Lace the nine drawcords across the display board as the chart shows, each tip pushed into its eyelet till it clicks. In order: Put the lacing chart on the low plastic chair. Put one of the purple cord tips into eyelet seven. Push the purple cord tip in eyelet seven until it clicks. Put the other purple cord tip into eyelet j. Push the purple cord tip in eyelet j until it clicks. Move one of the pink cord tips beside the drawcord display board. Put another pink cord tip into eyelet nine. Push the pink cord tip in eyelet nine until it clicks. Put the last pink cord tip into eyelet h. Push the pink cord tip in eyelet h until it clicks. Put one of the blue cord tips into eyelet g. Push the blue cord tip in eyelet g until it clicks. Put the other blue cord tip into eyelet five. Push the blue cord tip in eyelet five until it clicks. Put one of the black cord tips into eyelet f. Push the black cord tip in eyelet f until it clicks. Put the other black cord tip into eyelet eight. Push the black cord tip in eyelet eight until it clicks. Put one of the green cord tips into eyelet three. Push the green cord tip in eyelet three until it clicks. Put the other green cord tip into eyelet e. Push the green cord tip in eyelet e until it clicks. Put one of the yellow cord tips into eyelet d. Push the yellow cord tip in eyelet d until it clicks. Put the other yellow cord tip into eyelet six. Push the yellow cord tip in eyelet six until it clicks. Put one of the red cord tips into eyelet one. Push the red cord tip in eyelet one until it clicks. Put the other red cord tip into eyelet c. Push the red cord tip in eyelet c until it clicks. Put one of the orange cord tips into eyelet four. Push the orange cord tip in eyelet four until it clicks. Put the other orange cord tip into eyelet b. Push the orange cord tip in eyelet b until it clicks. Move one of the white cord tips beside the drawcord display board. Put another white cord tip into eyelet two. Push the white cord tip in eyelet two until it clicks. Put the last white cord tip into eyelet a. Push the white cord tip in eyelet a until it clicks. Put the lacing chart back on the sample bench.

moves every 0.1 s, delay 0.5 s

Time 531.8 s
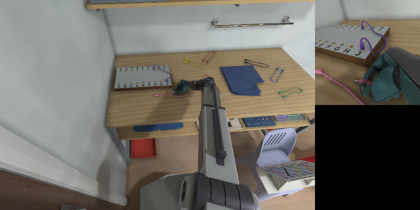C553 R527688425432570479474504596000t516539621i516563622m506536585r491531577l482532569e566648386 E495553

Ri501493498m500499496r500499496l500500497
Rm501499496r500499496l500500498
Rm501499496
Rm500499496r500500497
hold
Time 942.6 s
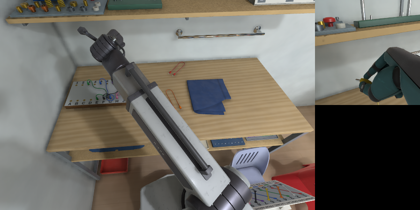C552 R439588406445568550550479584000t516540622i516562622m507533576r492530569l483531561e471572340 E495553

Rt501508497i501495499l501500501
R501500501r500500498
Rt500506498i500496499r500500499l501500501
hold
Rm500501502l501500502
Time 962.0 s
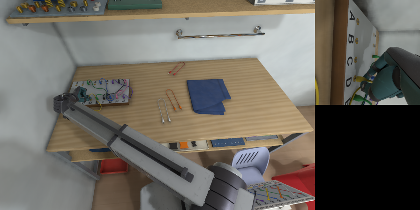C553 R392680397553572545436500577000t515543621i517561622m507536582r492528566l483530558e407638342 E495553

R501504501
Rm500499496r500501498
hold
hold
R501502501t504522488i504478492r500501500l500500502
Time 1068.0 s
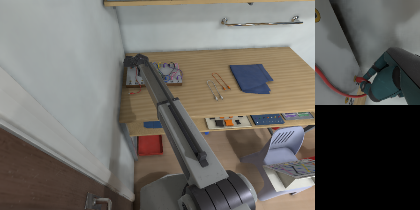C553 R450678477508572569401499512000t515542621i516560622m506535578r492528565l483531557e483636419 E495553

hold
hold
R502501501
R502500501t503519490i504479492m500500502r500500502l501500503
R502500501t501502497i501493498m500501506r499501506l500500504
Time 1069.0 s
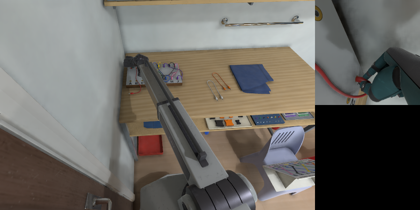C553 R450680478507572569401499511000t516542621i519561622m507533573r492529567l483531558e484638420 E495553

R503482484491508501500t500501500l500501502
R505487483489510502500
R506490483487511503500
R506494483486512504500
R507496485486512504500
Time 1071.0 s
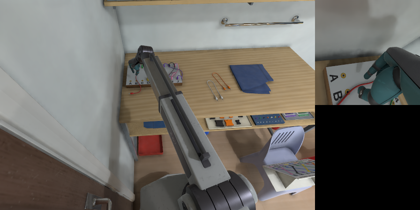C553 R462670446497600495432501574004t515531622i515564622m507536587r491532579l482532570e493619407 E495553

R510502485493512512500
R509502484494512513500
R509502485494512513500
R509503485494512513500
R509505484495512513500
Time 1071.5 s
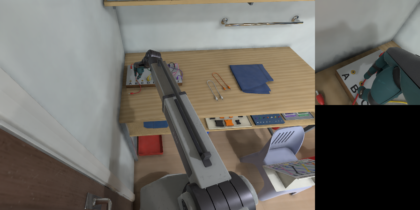C553 R466671438474595483452502587004t515531622i515564622m507536587r491532579l482532570e503622399 E495553

R508506484496512513500
R507509484497512513500
R505512485497511512500
R501516488498509510500
R498518491499507507500
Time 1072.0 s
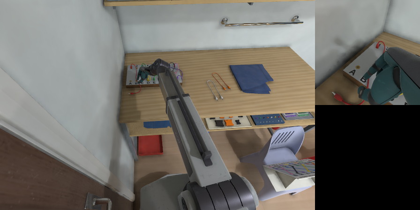C553 R469672429447583483473502596004t515531622i515564622m507536587r491532579l482532570e512629387 E495553

R496517495
R496514498499501501500
R498507500
R500502501500500500500
hold
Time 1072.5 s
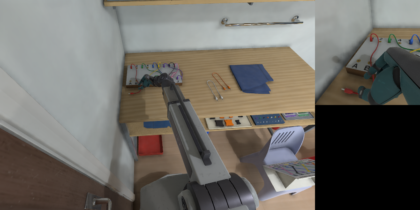C553 R470679422429570492491503600004t515531622i515564622m507536587r491532579l482532570e516640375 E495553

hold
R495503500
R488506499
R481509499500499500500
R478512499
R482513499
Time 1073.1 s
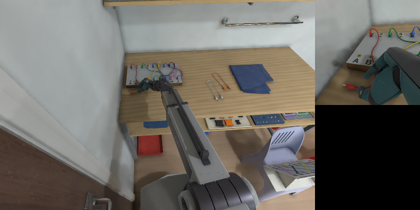C553 R469682421428569492492503600004t515531622i515564622m507536587r491532579l482532570e515644374 E495553

R487512499
R493509500
R497506500
hold
hold
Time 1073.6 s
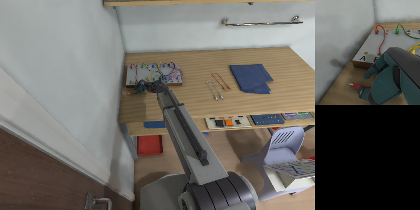C553 R460687420429569491491503600004t515531622i515564622m507536587r491532579l482532570e507648374 E495553

hold
hold
hold
R500501501
hold
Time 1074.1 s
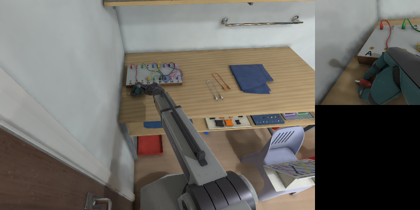C553 R457691420429569491491503600003t516531622i515564622m507536587r491532579l482532570e505651374 E495553

hold
R501501500
Rt499501500i499503500
Rt499504500i500500501
Rt499504500
Rt499505500
R500501501t499504500i500498500
Rt499504500i501496499
Rt499504500i501495499
R501502501t498505500
Rt498502499i499504501
R500501501t499507497i500499500m500499497r500499497l501499498
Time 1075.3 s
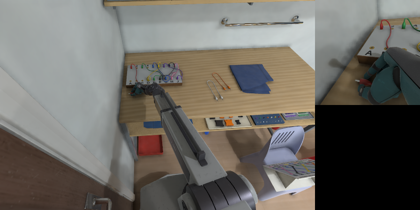C553 R457691420429569491491503600000t516535622i516564623m507536587r491532579l482532570e505651374 E495553

Rt498508496i500497499m500498496r500499496l501499496
Rt499508497i501495499m500498496l502499496
Ri501494499m500498496r500499496l502499496
Rm500498496r500499496l501500496
Rm500498496r500499496l501499496
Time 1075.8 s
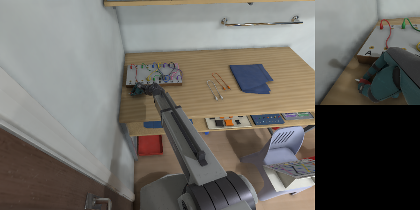C553 R456690419428569492492503600000t517538623i516563622m507536587r491532579l482532570e504649373 E495553

Rt499507498m500498496r500499496l501500497
Rm500499496r500499496l501500497
Rm500499496r500499496
Rm500499496r500499496l500500498
R500500501m501499496r500500496
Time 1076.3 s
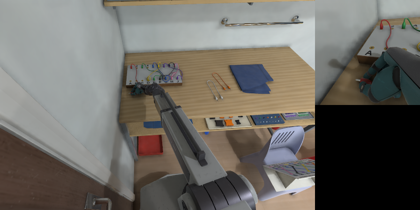C553 R457691420429569491491503600000t517540621i516562622m506534582r492530573l483531564e505651374 E495553

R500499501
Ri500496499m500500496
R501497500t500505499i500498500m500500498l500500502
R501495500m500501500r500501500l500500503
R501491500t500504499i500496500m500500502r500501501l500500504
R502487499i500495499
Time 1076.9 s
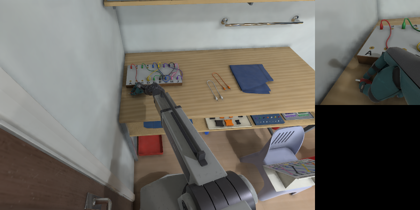C553 R457691420429569491491503600000t516540622i516562622m507533577r492529567l483531559e505651374 E495553

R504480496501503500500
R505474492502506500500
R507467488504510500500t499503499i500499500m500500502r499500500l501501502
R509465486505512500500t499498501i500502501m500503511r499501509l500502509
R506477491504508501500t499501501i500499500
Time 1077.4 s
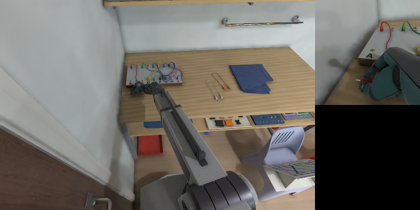C553 R457687420429569491491503600000t516541622i516562622m507533576r492530569l483531561e505647373 E495553

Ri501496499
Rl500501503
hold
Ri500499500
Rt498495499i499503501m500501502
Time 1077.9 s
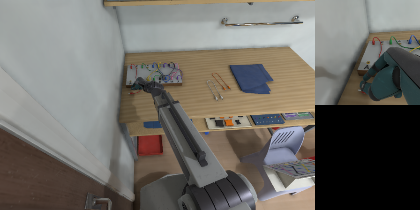C553 R460672414429570508507496600000t516541622i516560622m507535582r491531576l482532568e505636360 E495553

R501501502499500498500t498492499i499507501
R502502503499499495500t498490499i498508501
R502503504498499493500i499506501m500500502
R502505506497498491500
R502507507496497488500
R502508508496497485500
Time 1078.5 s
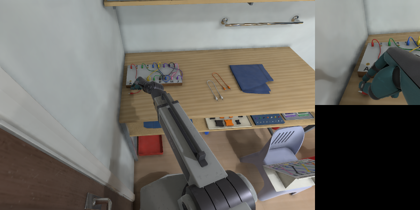C553 R460672415429570508507496600000t516540623i517557621m507536584r491531579l482532570e505636360 E495553

R502507509496497484500
R502507508496496485500
R502506507497497487500
R502505506498498490500
R502504504498498493500
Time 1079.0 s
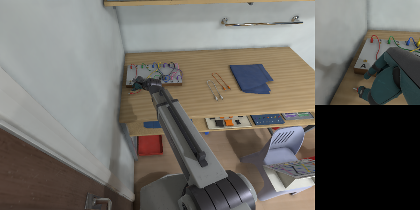C553 R461675417442581501503501600004t515531622i515564622m506536587r491531579l482532570e501632366 E495553

R501502503499498495500
hold
R501500500
hold
hold
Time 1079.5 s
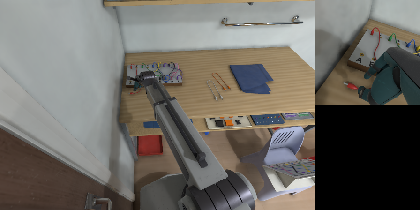C553 R463679420463593494499506600004t515531622i515564622m506536587r491531579l482532570e495629373 E495553

R497505501
R492510500499499500500
R489515500
R488518500500499501500
R490517500500499501500
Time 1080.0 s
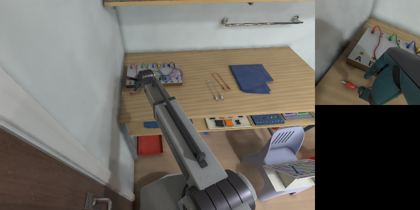C553 R463679421466594493497506600004t515531622i515564622m506536587r491531579l482532570e494629374 E495553

R493515500
R496510500
R499506500
hold
hold
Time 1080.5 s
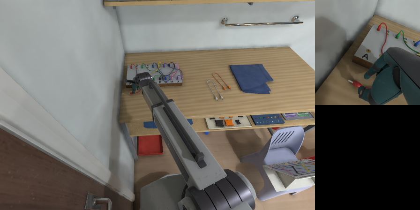C553 R458687420466594492496507600004t515531622i515564622m506536587r491531579l482532570e490636374 E495553

hold
R501501500
hold
hold
R501502501
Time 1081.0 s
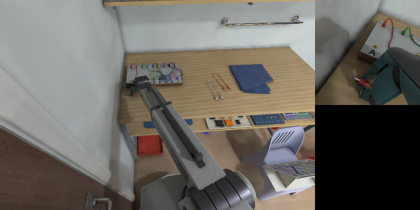C553 R456691420466594492495507600004t515531622i516564622m506536587r491531579l482532570e489638374 E495553

hold
Rt500502500i500498500
R501501500t500505500i500495499
hold
Rt500505500i501496499
Rt500505500i500498500
Rt500505500i500503501
R500502502t500506500
Rt500502499i500501500
Ri500496499
R501502501i500496499
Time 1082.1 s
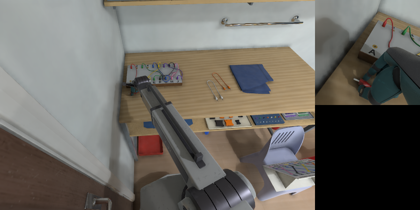C553 R456690420466594492495507600000t515534622i516559622m506536587r491531579l482532570e489638374 E495553

R501501501i499502500
Rt499505499i499505501m500500499r500500499
Rt500509497i500499500m500498496r500499496l501499497
Ri500498500l501499496
R501502501t500507497i500496499m500498496r500499496l502499496
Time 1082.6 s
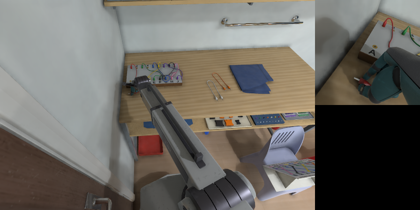C553 R455689419466594492497507600000t516535622i516560622m506536587r491531579l482532570e487637373 E495553

Rt500508498i501494499m500498496r500499496l502499496
Rm500498496r500499496l501500496
Rm500498496r500499496l501499496
R500501501t500507498m500499496r500499496
Rm500499496r500499496l500500497
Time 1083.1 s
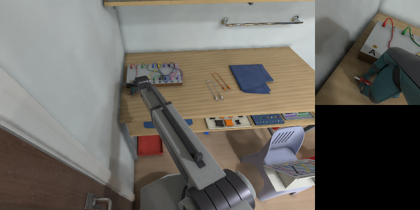C553 R456691420466594492495507600000t516539621i516562622m506535584r491530576l482531567e489638375 E495553

Rm500499496r500499496
Rm501499496r500499496
Rm501499496r500500497
hold
Rm500500496r500501497l501500500
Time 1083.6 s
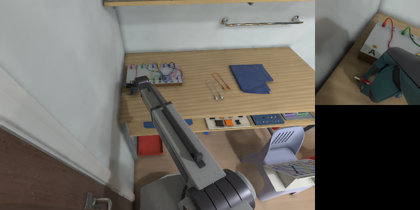C553 R456691420466594492495507600000t516540622i516562622m506534580r491529571l484530561e489638375 E495553

hold
R501501500
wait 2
R500500501
hold
Rt501506498i500496499r500501498
Rt501504499i500498500m500500502r500501499l500500502
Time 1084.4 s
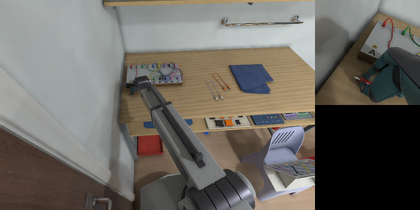C553 R456691420466594492495507600000t516540622i516562622m507533573r492529567l483531558e489638374 E495553

Rm500500503r500501501l500500504
Rm500500504
R501496501r500500502l500500504
R502490501
R504483501500498500500
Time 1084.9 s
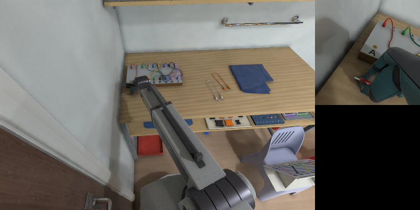C553 R456690420466594492495507600000t515540622i516562622m507533573r492529567l483531558e488638375 E495553

R506480501500496500500m500501502
R508491502500494500500
R509506503500492500500
R502513502500494500500
R494515500500497500500
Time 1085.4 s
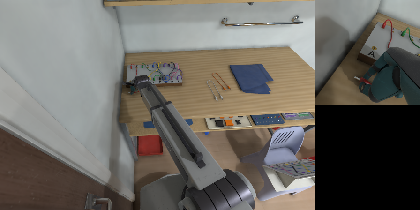C553 R456688420466594491495507600000t516539622i516563622m507533576r492530570l482530562e489635375 E495553

R492511499
R495507500
hold
R500501500
R501500500
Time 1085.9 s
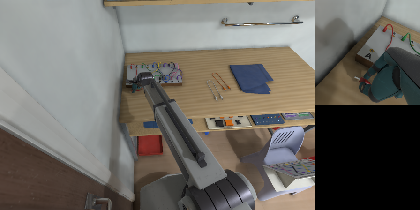C553 R458688421467594488484507599000t516539622i516563622m507534577r492530570l482530563e492636377 E495553

hold
Rt500503499
Rt500501500i500499500
Rt500499500i500501500l501500500
Rl501500500
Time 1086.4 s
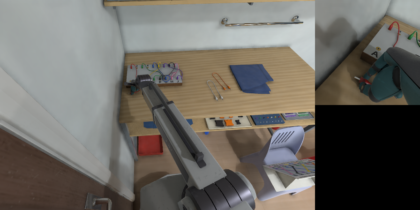C553 R456690420467594488484507598000t516539622i516563622m507534577r492530570l482530563e490638377 E495553

Ri500501500l500500501
Rt500499500i500501500l500500501
Rt500497500i499503501
hold
Rt500495500m500501503r500500503l500501502
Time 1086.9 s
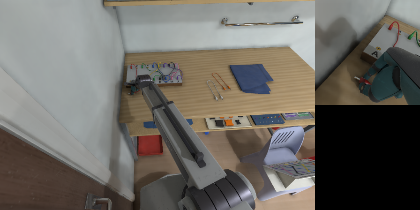C553 R456690420467594488484507598000t516538622i516563622m507534577r492530570l483530562e490638377 E495553

Rt500495500i500501500m500501506
Ri500499500m499502507l500501502
Ri501498500m499501506r499501505l500501506
Ri500498500l500501506
Rm500501502l500501502
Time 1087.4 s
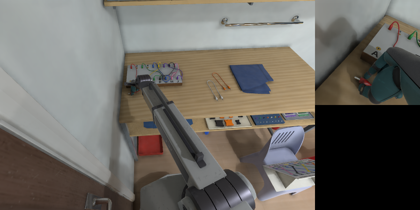C553 R456690420467594488484507598000t515535622i515566623m507534578r492530570l482530563e490638377 E495553

Rr500501502l500501502
Rl500501502
hold
R501499501
R501495501
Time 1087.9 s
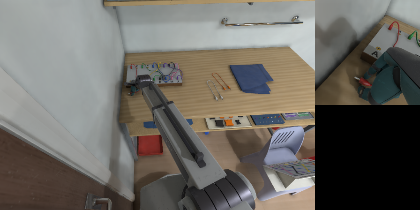C553 R456690420467594488484507598004t515531622i515564623m506536586r491531577l482532568e490638377 E495553

R501490500
R502483500
R504478501
R510480504
R516485505
R515492504
R512498503
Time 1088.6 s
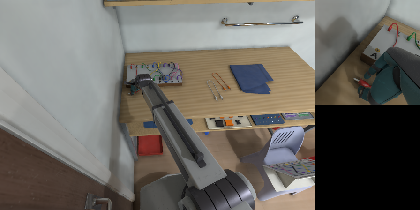C553 R456687420467594488484507598004t515531622i515564623m506536587r491532579l482533570e491634377 E495553

R507500502
hold
hold
R497505500
R492510499
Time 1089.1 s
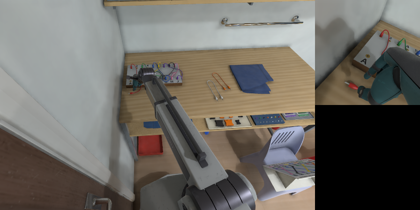C553 R462679422467594488484507598004t515531622i515564623m506536587r491532579l482533570e496629378 E495553

R489515499
R488518498500501500500
R490517498
R493515499
R496510500
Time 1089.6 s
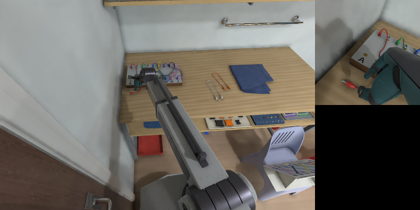C553 R462681422467594488484507598004t515531622i515564623m506536587r491532579l482533570e495631378 E495553

R499506500
R501503500
hold
hold
hold
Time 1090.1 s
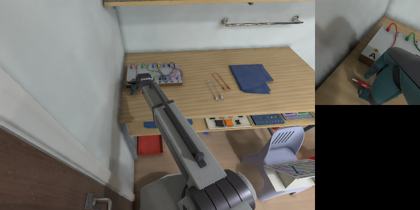C553 R456690421467594488485507599004t515531622i515564623m506536587r491532579l482533570e490638377 E495553

hold
R501501501t499500500
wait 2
Rt499500499
Rt500504500i501496500
R501502500t500506500i501495499
Rt500505500
R500501501t499505500i500496499
Rt499505500i499503501
Rt500501499i499508501
Rt500506498i499503501m500499499r500499498l501500499
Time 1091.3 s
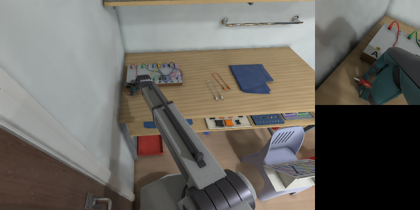C553 R456691421467594488485507599001t515533622i516562622m506536587r491532579l482533570e490638377 E495553

Rt501511496i501494499m500498496r500499496l501499496
Rl502499496
Rm500498496r500499496l501499496
Rm500498496r500499496l501499496
Rm500498496r500499496l501499496
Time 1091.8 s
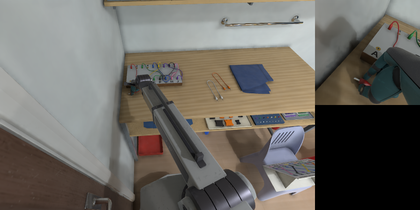C553 R455689420467594488486507599000t515536622i515564623m506536586r491531578l482533570e489637376 E495553

Rm501498496r500499496l501500496
Rm501499496r500499496l501500497
Rm501499496r500499496l500500497
Rt500508498m500499496r500499496
Rm500499496r500500496
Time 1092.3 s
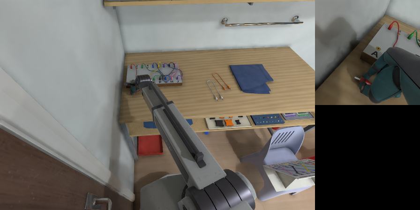C553 R456691421467594488485507599000t516540621i516562622m506534582r492530573l483531564e490638377 E495553

hold
Rm500499496
R501500500
R501499500
R500498501t500506498i500495499m500500498r500501498
R500497501t500504498i500498499m500501500r500501499l501500502
R501494501m500501502r500501501l501500503
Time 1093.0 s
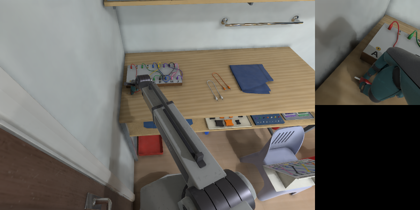C553 R456691421467594488485507599000t516540622i516562622m507533576r492529567l483531559e490638377 E495553

R501491500m500501503l500500504
R503487500m500500503r499500501
R505481501
R508487502
R510504502500499500500
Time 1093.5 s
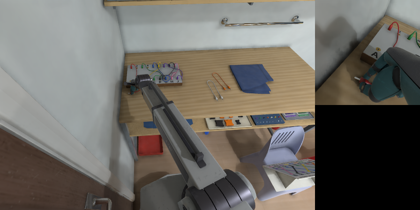C553 R456690421467594488485507599000t515540622i516562622m507533574r492530567l483531559e490637377 E495553

R506515501
R497517500
R493513500
R494508500
R497504499
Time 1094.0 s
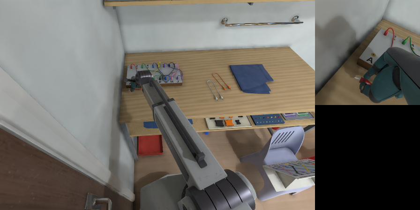C553 R458683421467594488485507599000t515540621i516563622m507533576r491530569l482531562e493633377 E495553

hold
R501500501
R501500501
hold
hold
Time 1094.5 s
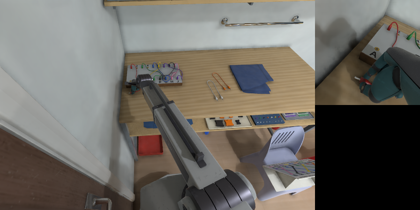C553 R456690421468594488484507598000t515540621i516563622m507533576r491530569l482531562e491638377 E495553

Rt500502500i500498500r500500501
Rt500499500i500499500r500500501l500500501
Ri500501500r500500499l500500499
Rr500500499l500500499
Rt500499499i500502500
Rt500499500i500502500
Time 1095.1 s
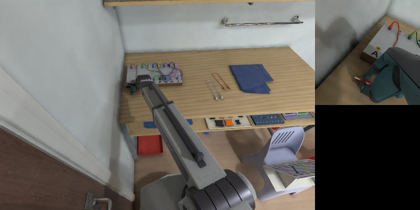C553 R456690420468594488484507598000t515540621i516563622m507533576r491530569l482531562e490638377 E495553

Rt500497500i499503500
Rt500496500m500501502r500500502l500501502
Rt500495500i500501500m500501503r500500503
Rl500501502
Rl501500502
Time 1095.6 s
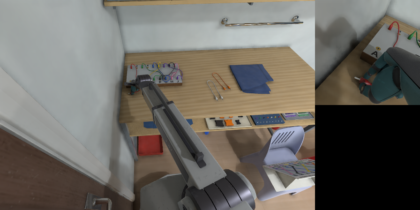C553 R456690420468594488484507598000t515538621i516564623m507533577r492530570l482530561e490638377 E495553

hold
hold
Rl500500501
Ri499501500
hold
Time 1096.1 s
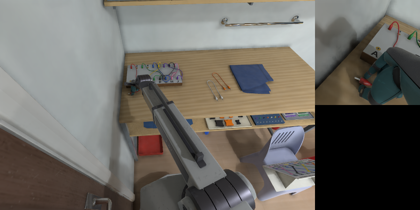C553 R456690421468594488484507598002t515532621i515566623m507534580r492530573l482531565e490638377 E495553

hold
R501496501
R501490501
R502483501i500499500m500501503r500501502l500500502
R505478501t500499501i500498500m500501504r500501503l500500504
R511479503m500501505
R515485504m500501504r500501503l500501502
R514492504i500499500l500501502
R512498504l500501502
